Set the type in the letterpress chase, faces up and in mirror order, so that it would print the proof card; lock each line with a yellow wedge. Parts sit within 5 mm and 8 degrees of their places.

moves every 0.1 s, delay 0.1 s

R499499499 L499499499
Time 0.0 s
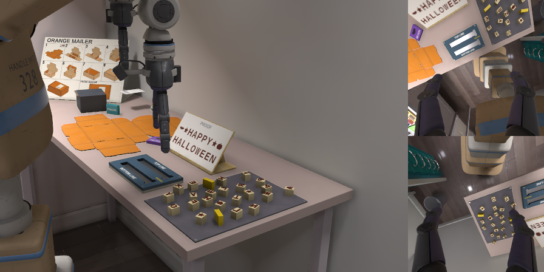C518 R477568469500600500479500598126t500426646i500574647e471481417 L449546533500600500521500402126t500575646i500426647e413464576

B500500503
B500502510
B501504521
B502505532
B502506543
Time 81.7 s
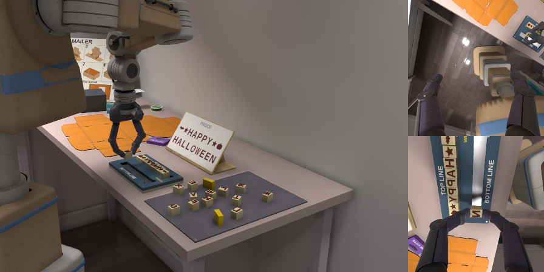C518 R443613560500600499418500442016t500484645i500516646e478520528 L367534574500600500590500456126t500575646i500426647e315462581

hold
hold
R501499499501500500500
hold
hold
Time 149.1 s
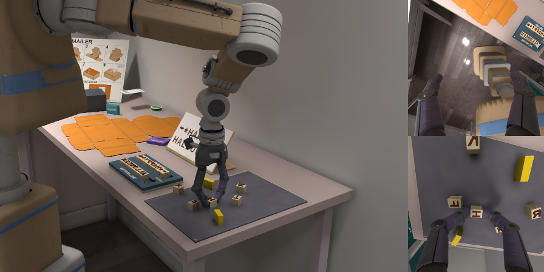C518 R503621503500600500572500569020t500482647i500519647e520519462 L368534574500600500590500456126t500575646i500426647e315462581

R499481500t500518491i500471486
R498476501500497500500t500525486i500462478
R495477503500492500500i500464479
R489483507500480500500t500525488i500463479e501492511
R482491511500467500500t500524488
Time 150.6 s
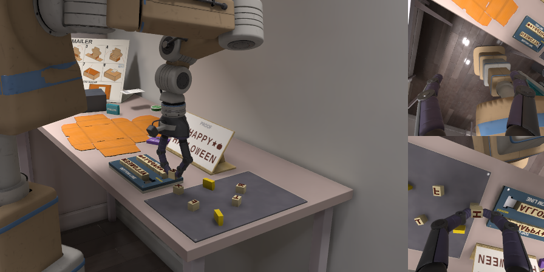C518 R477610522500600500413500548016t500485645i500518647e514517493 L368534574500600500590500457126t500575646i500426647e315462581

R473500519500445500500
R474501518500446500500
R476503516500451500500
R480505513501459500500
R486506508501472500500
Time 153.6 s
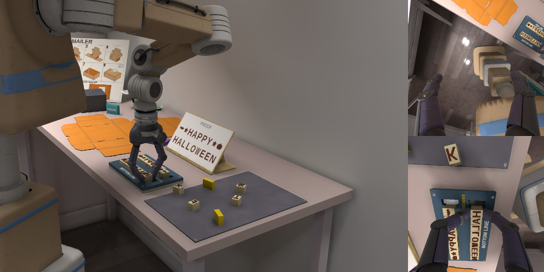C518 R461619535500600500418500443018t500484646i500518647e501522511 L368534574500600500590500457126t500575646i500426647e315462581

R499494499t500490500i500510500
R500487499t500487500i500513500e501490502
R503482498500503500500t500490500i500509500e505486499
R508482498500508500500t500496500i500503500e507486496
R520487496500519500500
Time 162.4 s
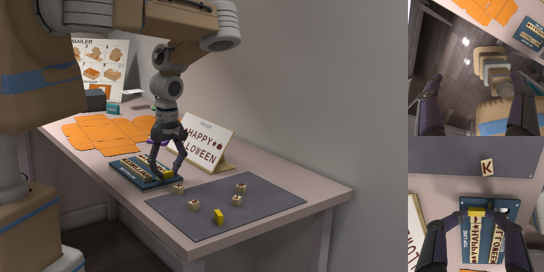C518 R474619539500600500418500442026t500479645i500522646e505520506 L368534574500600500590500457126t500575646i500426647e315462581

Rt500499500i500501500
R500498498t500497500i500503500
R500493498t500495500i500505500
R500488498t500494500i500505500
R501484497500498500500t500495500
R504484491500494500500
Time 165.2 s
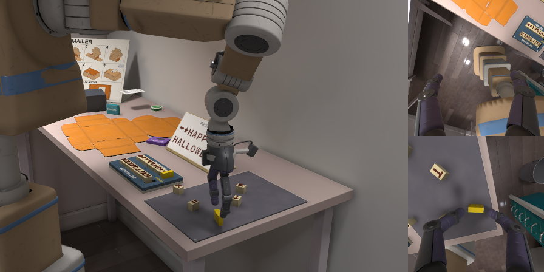C518 R507615484500600500529500404042t500471646i500529647e518511443 L368534574500600500590500456126t500575646i500426647e315462581

R499506499t500506500i500494500
R499513499
R498511499t500506500i500494500
R498503500500499500500t500506500i500494500
Rt500503500i500499500
R499497499t500509497i500485495
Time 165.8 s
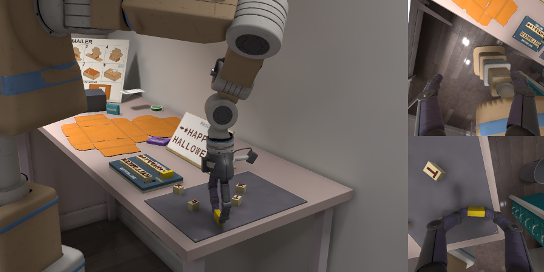C518 R507619484500600500529500404030t500478647i500524647e519512445 L368534574500600500590500457126t500575646i500426647e315462581

R499490499t500518492i500471487
R498481500500501500500t500526488i500462480
R496476503500503500500t500525488i500463481
R492476507500506500500i500463481
R482483518500513499500
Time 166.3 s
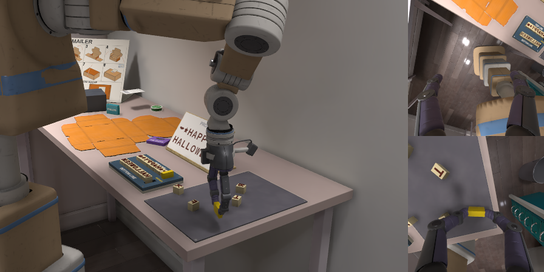C518 R507613484500600500528500404026t500479646i500522646e518511442 L368534574500600500590500456126t500575646i500426647e315462581

R471489530501522498500e508504540
R462494540502530498500e508507559
R455496545503535499500e502507574
R452497548503537499500e495503586
R453498547503538499500
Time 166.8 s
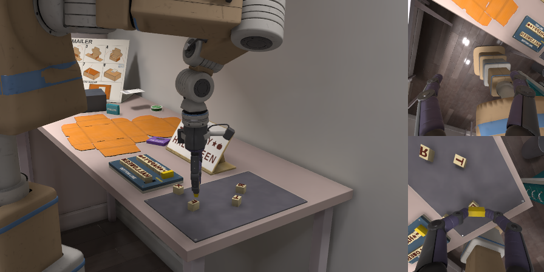C518 R492609500503600502488502401026t500480645i500522646e521513464 L368534574500600500590500457126t500575646i500426647e315462581

R453499547504538499500
R453501546504537499500e466505576
R457504542504533499500e461504566
R464505536504528500500e463498551
R476505523503519500500e474497532
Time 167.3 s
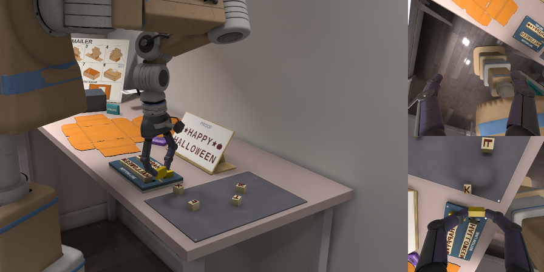C518 R469609524508600504431508428026t500480645i500522646e507515505 L368534574500600500590500456126t500575646i500426647e315462581

R487504512502511500500
R495502504
hold
R500499499
hold
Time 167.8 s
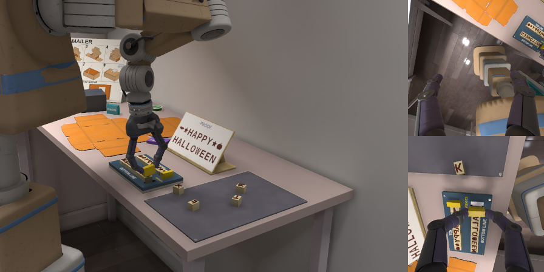C518 R462612531509599506419510442026t500480645i500522646e500515514 L368534574500600500590500456126t500575646i500426647e315462581

hold
hold
R501499498
hold
R501499498
hold
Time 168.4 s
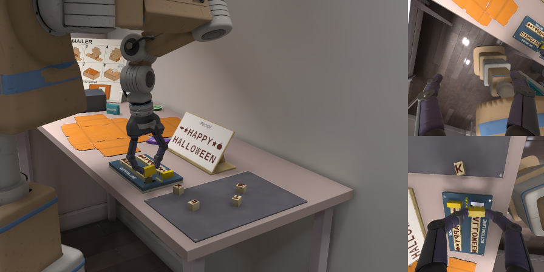C518 R463612531508599506419510442026t500480645i500522646e500515513 L368534574500600500590500457126t500575646i500426647e315462581

R500499499500501500500
hold
R500502499
R500508499
R500511499501501500500
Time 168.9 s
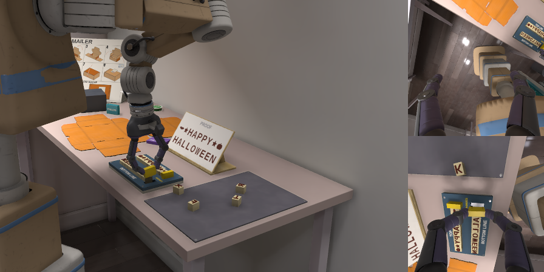C518 R463613531508600505419510443026t500480645i500522646e500515513 L368534574500600500590500457126t500575646i500426647e315462581

R500509500
R499505499
R498501498
R498500498498500502500
R500500499496500505500
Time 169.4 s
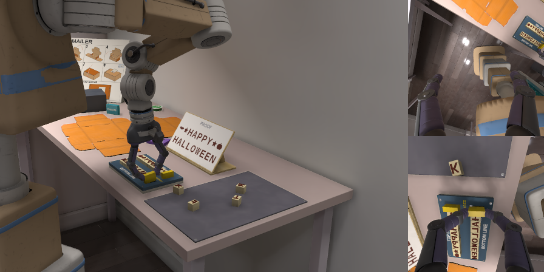C518 R463616531508599506418510444026t500480645i500522646e500518513 L368534574500600500590500457126t500575646i500426647e315462581

R502502500495500507500
R502503500496500506500
R502503500498500504500
R501502500499500502500
hold
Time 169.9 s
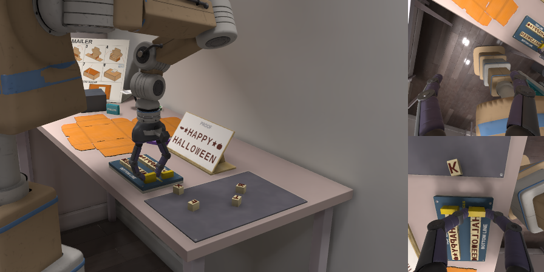C518 R463617531499600500418499443026t500480645i500522646e503518510 L368534574500600500590500456126t500575646i500426647e315462581

R500502499
hold
R500504499
R500508498500500499500
R500511498
R501513498
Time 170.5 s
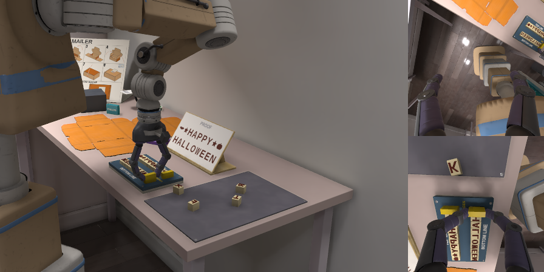C518 R463618531499600500418499443025t500480645i500522646e503519509 L368534574500600500590500457126t500575646i500426647e315462581

R501514497
R501513497
R501511497
hold
R500506498
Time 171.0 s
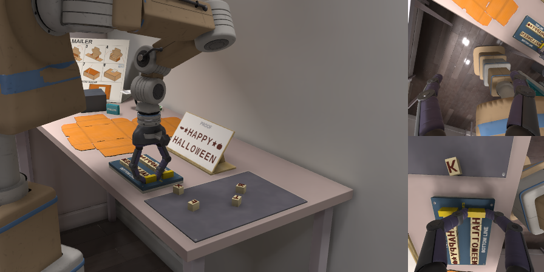C518 R463620531500600500418500443025t500480644i500522645e503520509 L368534574500600500590500457126t500575646i500426647e315462581

R500501498
R500499498
R500499498
hold
R500500498501500499500
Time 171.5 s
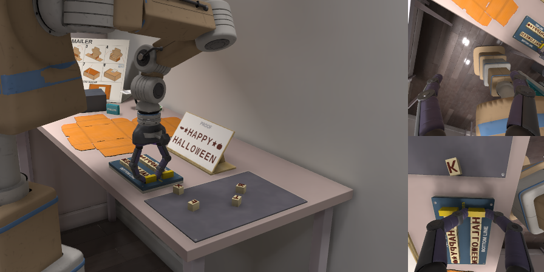C518 R463619531500600499418499443026t500480645i500522645e503520510 L368534574500600500590500457126t500575646i500426647e315462581

hold
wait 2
R500499499t500513496i500480494
Rt500500499i500499500
Rt500498500i500502500
R500498499t500497500i500502500
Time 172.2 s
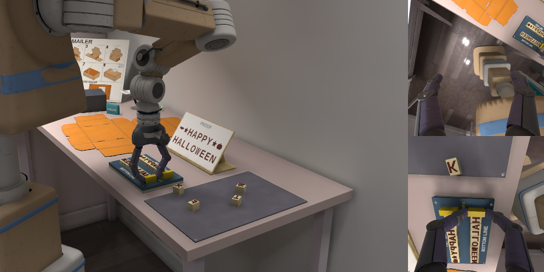C518 R463619531500600500418500443029t500478645i500523646e503520510 L368534574500600500590500457126t500575646i500426647e315462581

R500489499
R500482499
R499485499
R499493499t500499500i500501500
Rt500498501i500502501
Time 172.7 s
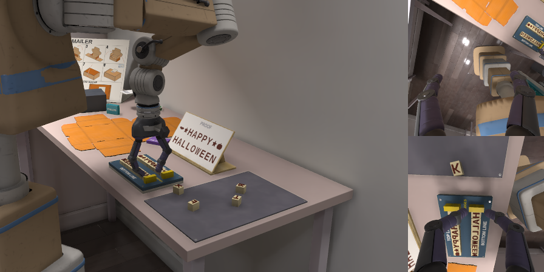C518 R463614531500600500418500443032t500476645i500525646e503517509 L368534574500600500590500457126t500575646i500426647e315462581

Rt500497501
R500498499t500492501i500507501
R500496499t500483500i500517500
R500492498
R503484496
R509475492500500501500t500496500
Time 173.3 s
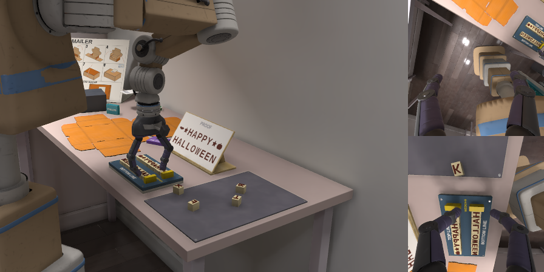C518 R464613531500600500418500443061t500460646i500538647e504516509 L368534574500600500590500457126t500575646i500426647e315462581

R519469484
R528466476e524472467
R537467469
R540470467
R530480475
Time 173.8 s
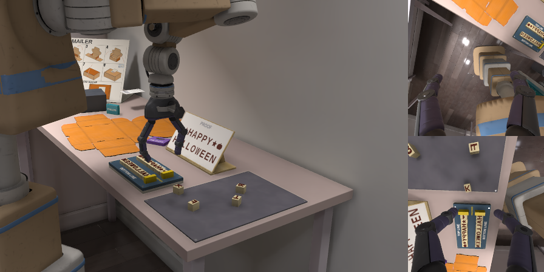C518 R475598522500600501418500443069t500457646i500543646e514504495 L368534574500600500590500456126t500575646i500426647e315462581

R518488485
R507495494
R501498498499500499500
R499499499
hold
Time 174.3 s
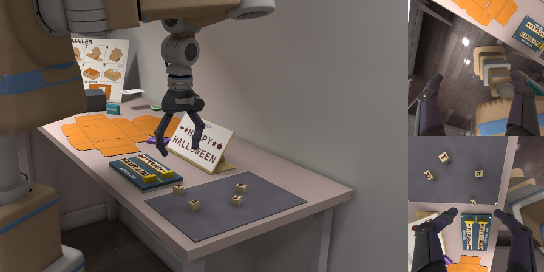C518 R484593515500600500418500443070t500457646i500543646e518501482 L368534574500600500590500457126t500575646i500426647e315462581

hold
hold
hold
R498498500
hold
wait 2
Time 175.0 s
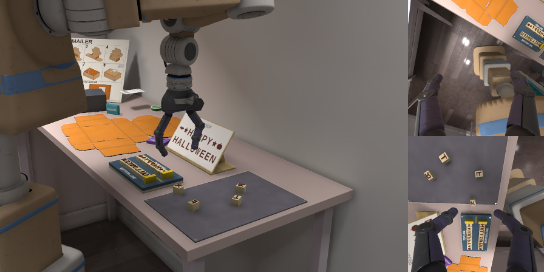C518 R484593515500600500418500443070t500457646i500543646e518501482 L368534574500600500590500457126t500575646i500426647e315462581

hold
hold
hold
hold
hold
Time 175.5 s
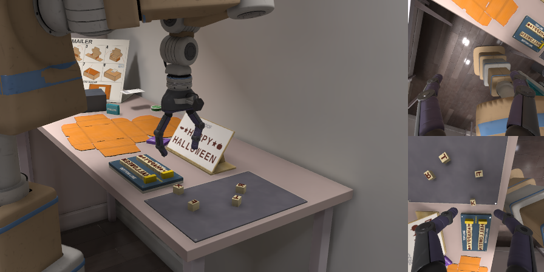C518 R484593515500600500418500443070t500457646i500543646e518501482 L368534574500600500590500457126t500575646i500426647e315462581

hold
hold
hold
hold
hold
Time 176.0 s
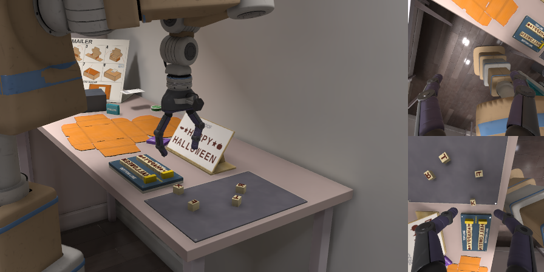C518 R484593515500600500418500443070t500457646i500543646e518501482 L368534574500600500590500457126t500575646i500426647e315462581

done
